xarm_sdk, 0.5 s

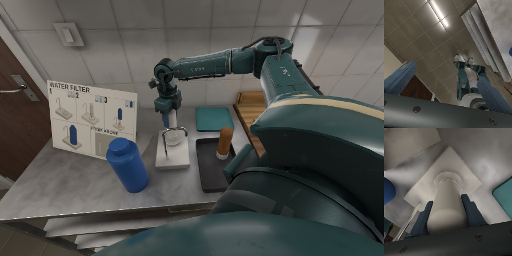R 472 -360 149, 1 2 -100, 26 -97 -1, 47. L 402 377 521, 0 0 -100, 0 -100 0, 110. Base. Head -48 43. Camera 85 -62 557, 49 -54 -68, -74 -67 0
right.set_servo_cartesian([472.0, -360.0, 149.4, -179.3, -1.0, 14.9])
right.set_gripper_position(365)
left.set_servo_cartesian([402.5, 376.8, 520.9, -180.0, 0.0, 0.1])
left.set_gripper_position(850)
base.move(0.0, 0.0, 0.0)
head.move(-47.9, 43.0)

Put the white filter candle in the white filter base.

right.set_servo_cartesian([471.9, -359.4, 144.3, -179.5, -0.3, 14.9])
right.set_gripper_position(288)
left.set_servo_cartesian([402.4, 377.0, 520.8, -180.0, 0.0, 0.1])
head.move(-47.8, 43.0)
